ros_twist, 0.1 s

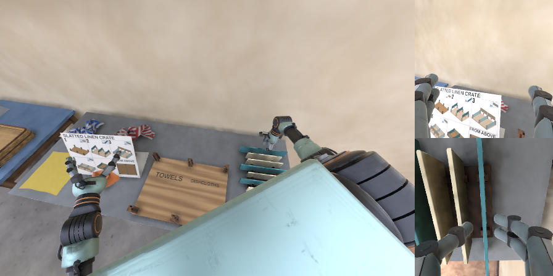R 387 -591 122, 0 0 -100, 83 -56 0, 30, tips 0 -24 145, 12 23 147, -12 23 147. L 509 250 434, 99 -11 -5, -11 -98 -17, 126, tips 0 75 145, 12 -74 147, -12 -74 147. Base. Head -25 55. Camera 116 -31 903, 52 -24 -82, -42 -91 0

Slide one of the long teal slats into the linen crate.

right_twist: {linear: {x: 0.010, y: 0.006, z: -0.026}, angular: {x: 0.00, y: 0.00, z: 0.00}}
right_gripper: {position: 0.022}
right_thumb: {thumb_x: 0.000, thumb_y: 0.010, thumb_z: 0.000}
right_index: {index_x: 0.000, index_y: 0.000, index_z: 0.000}
right_middle: {middle_x: 0.000, middle_y: 0.000, middle_z: 0.000}
left_twist: {linear: {x: 0.000, y: 0.000, z: 0.000}, angular: {x: 0.00, y: 0.00, z: 0.00}}
left_gripper: {position: 0.126}
left_thumb: {thumb_x: 0.000, thumb_y: 0.000, thumb_z: 0.000}
left_index: {index_x: 0.000, index_y: 0.000, index_z: 0.000}
left_middle: {middle_x: 0.000, middle_y: 0.000, middle_z: 0.000}
cmd_vel: {linear: {x: 0.000, y: 0.000}, angular: {z: 0.00}}
head: {pan: 0.00, tilt: 0.00}
